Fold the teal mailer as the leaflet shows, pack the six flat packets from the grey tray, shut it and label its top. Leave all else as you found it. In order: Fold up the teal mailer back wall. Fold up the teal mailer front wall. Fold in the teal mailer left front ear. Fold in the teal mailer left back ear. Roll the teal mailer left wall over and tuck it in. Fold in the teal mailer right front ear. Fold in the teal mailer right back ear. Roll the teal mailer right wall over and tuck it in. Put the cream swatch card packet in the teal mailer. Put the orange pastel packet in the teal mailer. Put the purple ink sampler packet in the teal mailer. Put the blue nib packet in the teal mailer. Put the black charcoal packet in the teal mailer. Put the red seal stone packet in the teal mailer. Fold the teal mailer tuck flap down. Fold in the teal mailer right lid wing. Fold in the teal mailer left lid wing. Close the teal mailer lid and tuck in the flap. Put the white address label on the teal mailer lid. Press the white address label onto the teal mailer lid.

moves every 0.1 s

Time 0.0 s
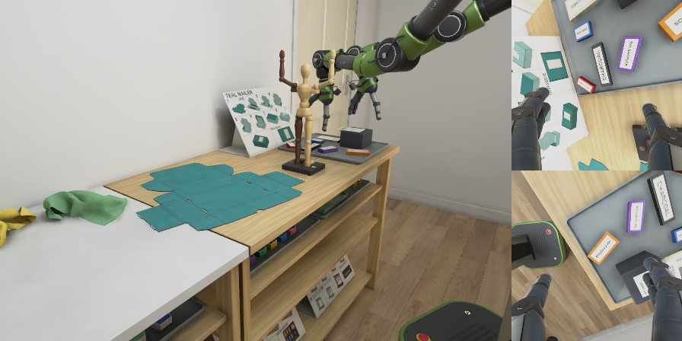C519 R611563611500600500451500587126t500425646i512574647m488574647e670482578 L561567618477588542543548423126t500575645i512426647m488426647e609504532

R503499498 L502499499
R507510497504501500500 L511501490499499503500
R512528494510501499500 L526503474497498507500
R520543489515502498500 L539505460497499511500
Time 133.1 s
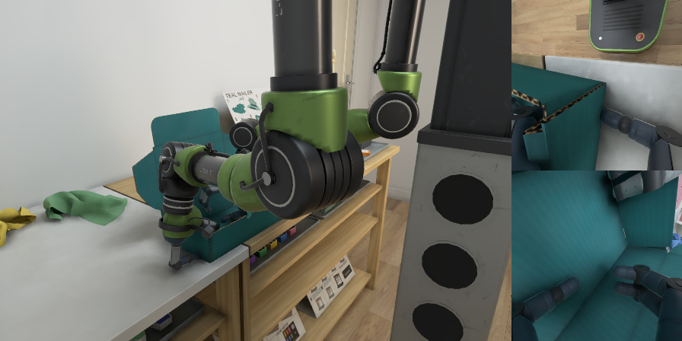C519 R471603457438573472434432468042t500470629i512529631m488529631e575534445 L469609420526591533443542430017t500512623i512479630m488479630e515533347

L503513501
L501513498
L499513496
L500513498
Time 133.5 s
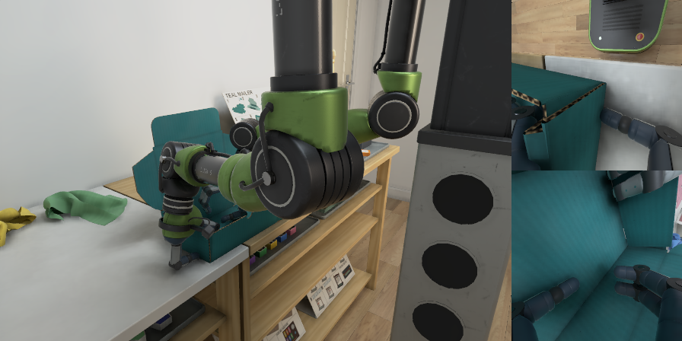C519 R471603457438573472434432468042t500470629i512529631m488529631e575534445 L469609420526591533443542430016t500512623i512479630m488479630e515533347

L503513501
L502513500
L501513499
L500513498
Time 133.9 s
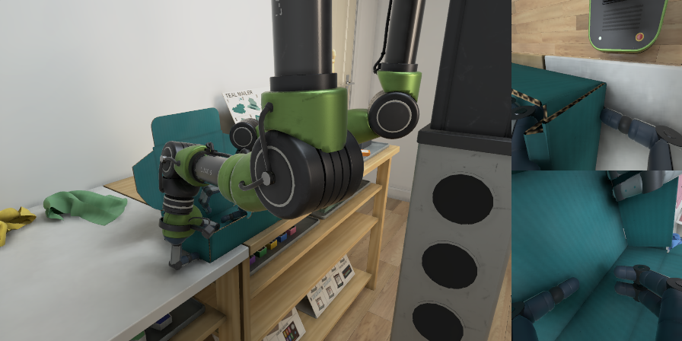C519 R471603457438574472434432468042t500470629i512529631m488529631e575534445 L469609420526591533443542430016t500512623i512479630m488479630e515533348

hold
hold
L500508498
Rt500478505 L501503498
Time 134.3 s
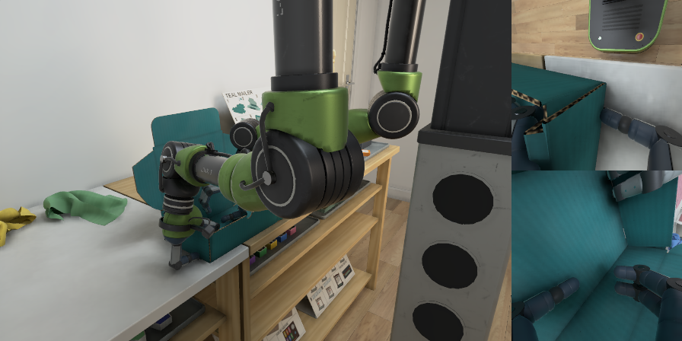C519 R471603457438573472434432468042t500470629i512529631m488529631e575534445 L469609420525591533443542429016t500512624i512479630m488479630e515533347

L500499498
L500495498t500506504
L499493498t500505503
L499492498t500501502i500505499m500505499
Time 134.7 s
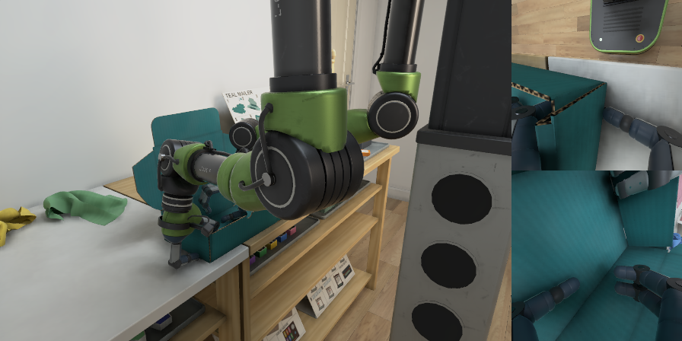C519 R471603457439574472433433468042t500470629i512529631m488529631e575534445 L469608420527590533443543430021t500517627i512479631m488479630e515533347

Lt500498500i500505498
Lt500497499i500506498m500506498
Lt500497499i500506498m500506498
L499499499t500497498i500507497m500507497
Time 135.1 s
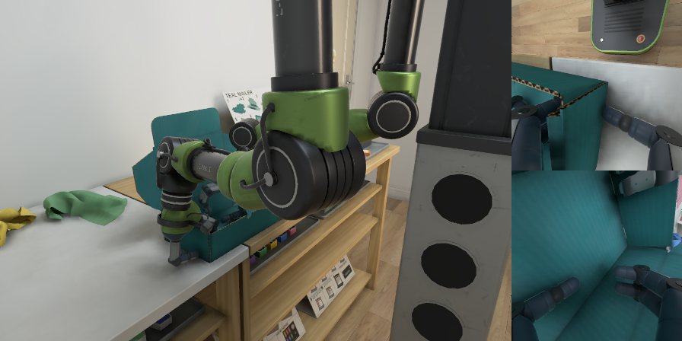C519 R471603457439574472433433468042t500470630i512529631m488529631e575534445 L469606420527590534443543430017t500515627i512481631m488481631e516533347

Lt500496499i500507497m500507497
R500500500500500500500 L500500500t500496499i500507497m500507497
Lt500496499i500507497m500507497
Lt500496499i500508497m500508497
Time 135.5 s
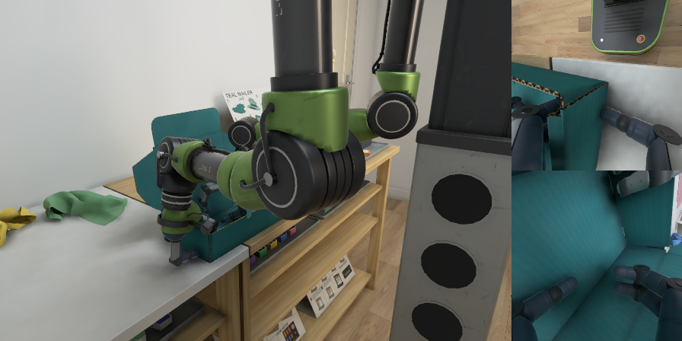C519 R471602457439574472433433468046t500466632i512529631m488529631e575534445 L469607420527590534443543430011t500512626i512484631m488484630e516533347

Rt500483502 Lt500495498
Rt500485501 Lt500494497i500508496m500508496
R503506502t500486501 Li500508496m500508496
Rt500488501 Lt500493496i500508496m500508496
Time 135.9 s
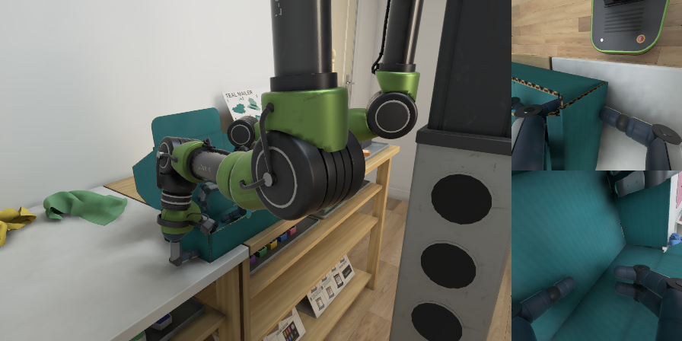C519 R471602456439574472433433468048t500464632i512529631m488529631e575534445 L469607420527590534443543430009t500511626i512486631m488486630e516533347

R504507502t500489501 Lt500492496i500508496m500509496
R504509502499500501500t500490501 Li500509496
R505512502t500491502
R506514502498500501500t500491502 Lt500491495i500509495m500510495
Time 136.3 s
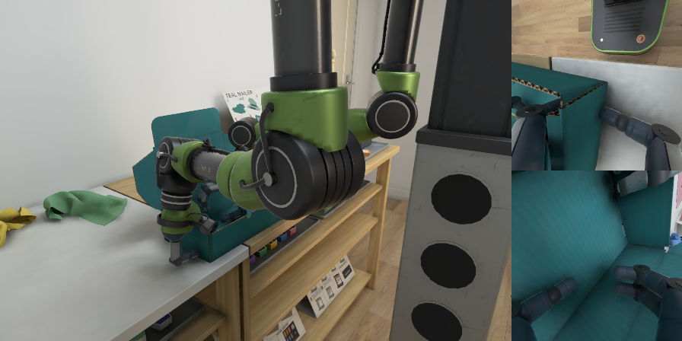C519 R471603457439574472433433468045t500467630i512529631m488529631e575534445 L469607420527590534443543430007t500511626i512487631m488487630e516533347

R506514502t500490503 L501499499
Lt500489494i500510495m500510495
hold
hold
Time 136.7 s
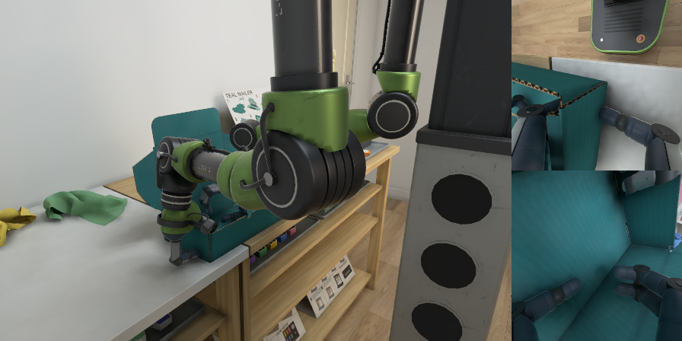C519 R472604457439574471433432469039t500473628i512529631m488529631e575534445 L469606420527590534443543430006t500510627i512487631m488487631e516533347

R502509501499500502500t500483505 Lt500488493i500511494m500511494
hold
Rt500482506
Rt500481506
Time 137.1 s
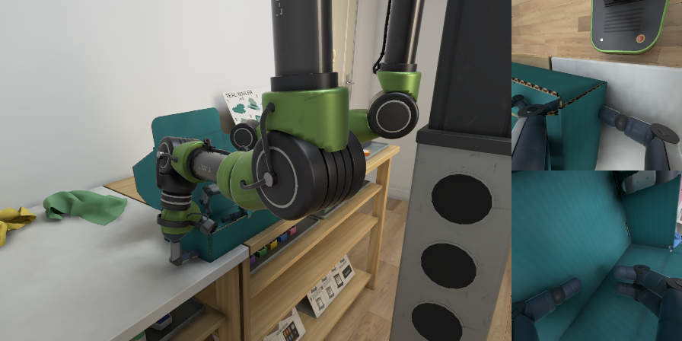C519 R472604457438574472433432469039t500473628i512529631m488529631e576534445 L469606420527590534443543430005t500510627i512488631m488488631e516533347

Rt500480506 L501500500
L501503500
Rt500479506 L500507499
R502509500t500478506 L500511499501499499500
L501514500
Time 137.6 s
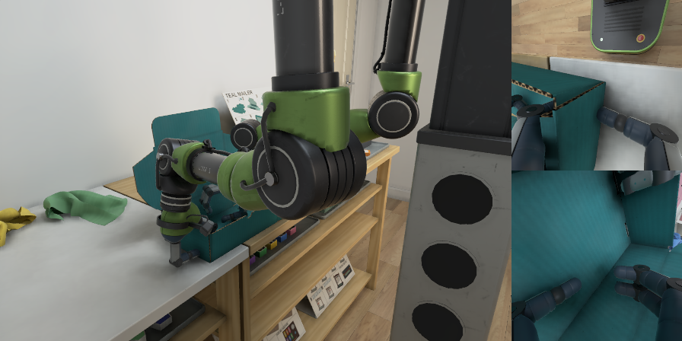C519 R472604457438573472434432469040t500472628i512529631m488529631e576534445 L469607419527590534444544430004t500508625i512487631m488487630e516533347

Rt500477506 L501516500
L501516500t500492497i500512494
Rt500477506 L501517500
L501518500
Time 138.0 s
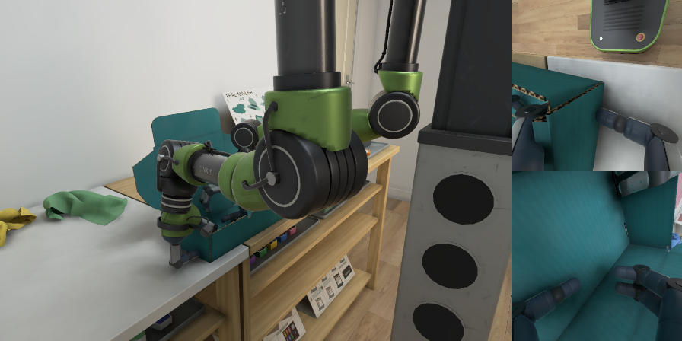C519 R472603457438573472434432468041t500472629i512529631m488529631e575533445 L469608419526590534443543430004t500507623i512486630m488486630e516533347

Rt500477505 L501519500500500498500
hold
Rt500476505 L502519500
hold
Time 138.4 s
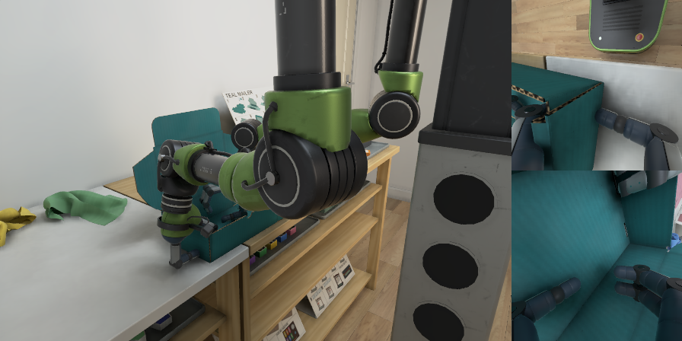C519 R472603457438573472434431468041t500471629i512529631m488529631e575534445 L469608419525591534443542429004t500507622i512486630m488486630e515533347

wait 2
Rt500475505 Lt500495500i500511495m500512495
L502517501t500498502i500509496m500509496
Lt500499503i500508497m500508497
Rt500475504 L501517500t500501504i500507498m500507498
L500517498i500506498m500506498
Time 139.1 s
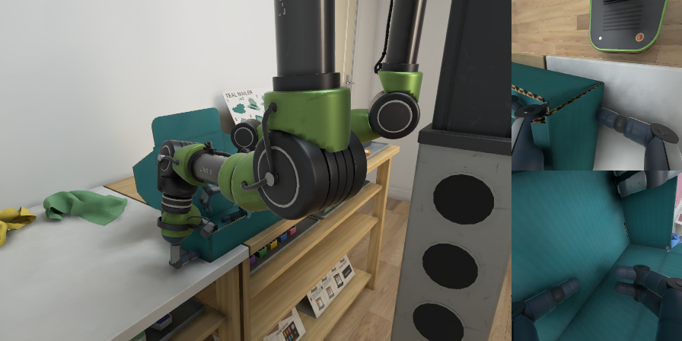C519 R472603457438573472434432468041t500471629i512529631m488529631e575534445 L469608419526591534443542429005t500507623i512486630m488486630e515533347

Rt500474504 L499517497t500501503i500505498
L502516500t500501502i500505499m500505499
L504516503i500505499
L502516500i500504499m500504499
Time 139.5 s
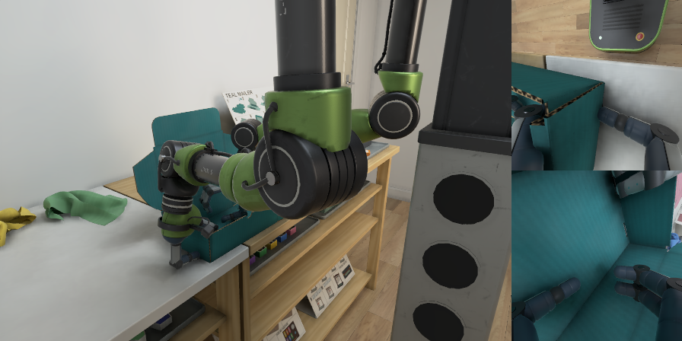C519 R472603457438573471434431469041t500471629i512529631m488529631e575534445 L469609420525591534443542429007t500510626i512486630m488486630e515533347

Rt500474504 L499516496t500500501
L501515498
L504515501
L502515499
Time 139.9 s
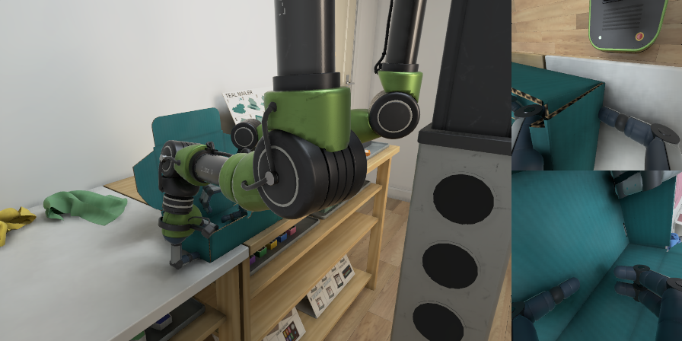C519 R472603457438573471434431469042t500470629i512529631m488529631e575534445 L469609420525591534443542429007t500510626i512486630m488486630e515533347

L499515496
L501515498
L504515501
L503515501t500500501
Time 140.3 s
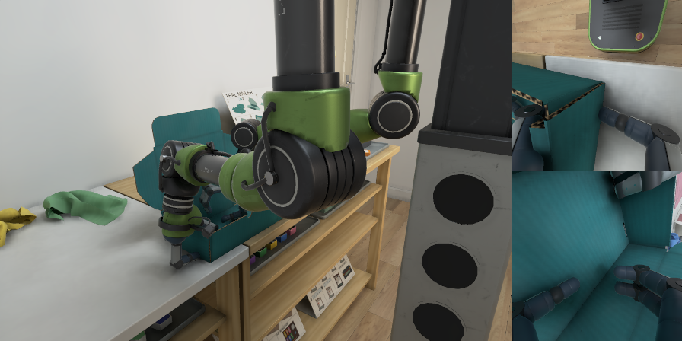C519 R472603457438573471434431469042t500470629i512529631m488529631e575534445 L469609420525591533443542429007t500510626i512486630m488486630e515533347

L501515498
hold
hold
hold
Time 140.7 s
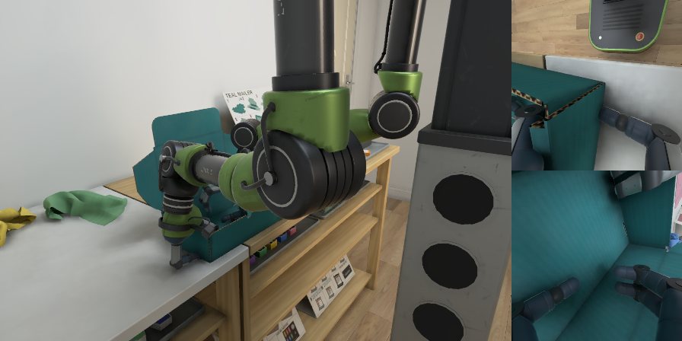C519 R472603457438573471434431469042t500470629i512529631m488529631e575534445 L469609420525591534443542429007t500510626i512486630m488486630e515533347

R503512501 L501510498
L501505498
L501501498
L501498498
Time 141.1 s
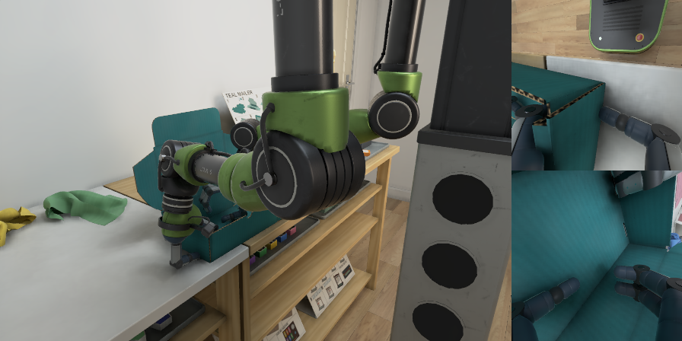C519 R472603457438573471434432469042t500470629i512529631m488529631e575534445 L469608420526591533443542429007t500511627i512487630m488487631e515533347

L500497499t500498500
Lm500504498
L500498499t500497498i500504498
Lt500496498m500505498
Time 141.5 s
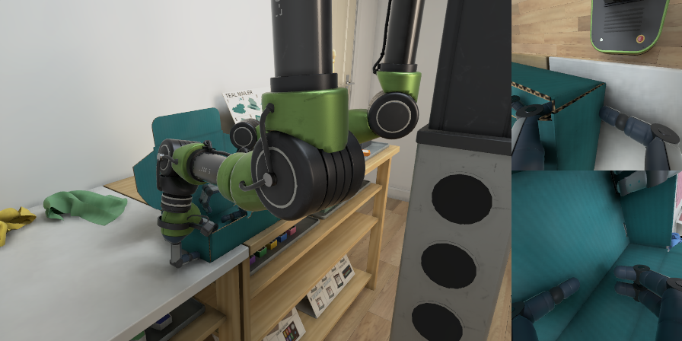C519 R472603457438573472434432469042t500470629i512529631m488529631e576534445 L469608420527590534444543429007t500511628i512487631m488487631e516533347

Li500505498
Lt500496497m500505497
Lt500495497i500506497m500506497
hold
Lt500494497i500507496m500507496
hold
Rt500475504 Lt500493496m500508496
Li500508496
L500502500t500492495i500508495m500508495
L500504500i500509495m500509495
L500507500
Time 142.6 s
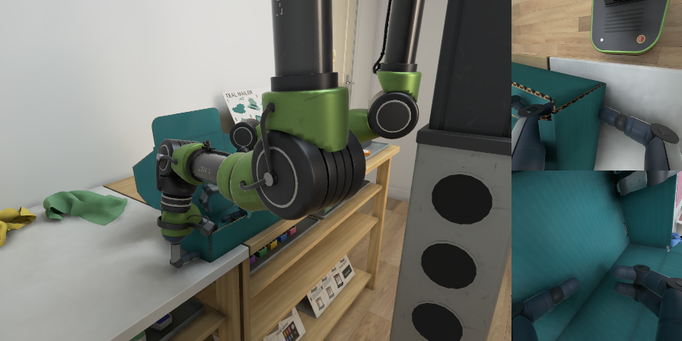C519 R472603457438573472434432469042t500470629i512529631m488529631e575534445 L469608420527590534444544430005t500510627i512488631m488488631e516533347

L500510500
L500512500t500491495i500510494m500510494
L500514500
L500515500
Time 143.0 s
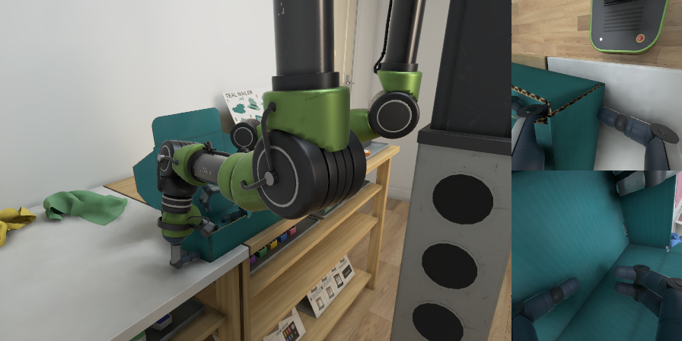C519 R472603457438573472434432469042t500470629i512529631m488529631e575533445 L469608419526590534444543429005t500509626i512487630m488487630e515533347

L500515500t500491495i500511494m500512494
L500516500
hold
hold
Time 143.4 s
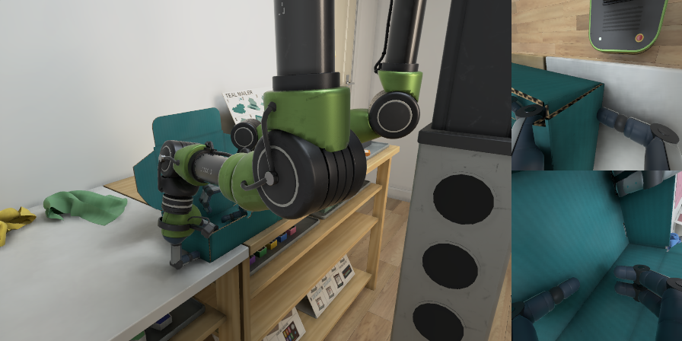C519 R472603457438573472434431469042t500470629i512529631m488529631e575534445 L469608419526591533443542429005t500508625i512487630m488487630e515533347

Rt500476505
hold
hold
L501516500
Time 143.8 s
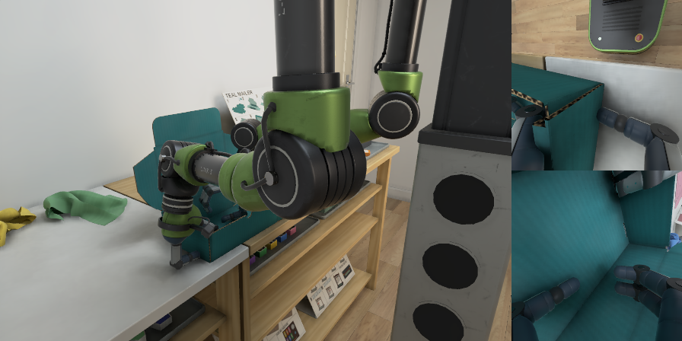C519 R472603457438573472434431469042t500470629i512529631m488529631e575534445 L469609419525591533443542429004t500508624i512487630m488487630e515533347

L501517500
hold
hold
L500517500
